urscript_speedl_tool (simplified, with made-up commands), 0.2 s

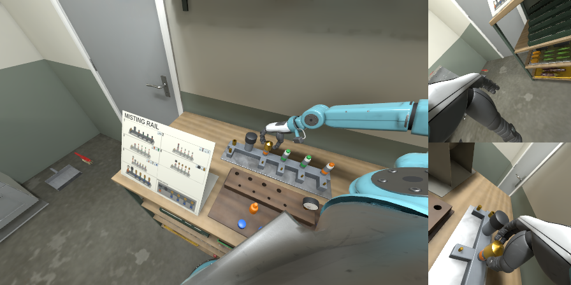R 253 471 455, 0 100 0, -69 0 72, 40, tips 15 19 124, 24 74 125, 6 74 126. L -399 685 -189, 0 100 0, 50 0 -87, 96, tips 15 12 123, 21 -106 124, 4 -106 125. Base. Head -30 46. Camera 1438, 0 71 70, 100 0 0

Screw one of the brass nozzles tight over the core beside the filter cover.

right: speedl(in_tool([-0.002, 0.003, 0.000, 0.01, 0.01, -0.90]), a=5)
right: rq_move(149)
right: set_thumb([0.000, 0.000, 0.000])
right: set_index([0.000, 0.000, 0.000])
right: set_middle([0.000, 0.000, 0.000])
left: speedl(in_tool([0.000, 0.000, 0.000, 0.00, 0.00, 0.00]), a=5)
left: rq_move(0)
left: set_thumb([0.000, 0.000, 0.000])
left: set_index([0.000, 0.000, 0.000])
left: set_middle([0.000, 0.000, 0.000])
set_base([0.000, 0.000, 0.00])
set_head([0.00, 0.00])
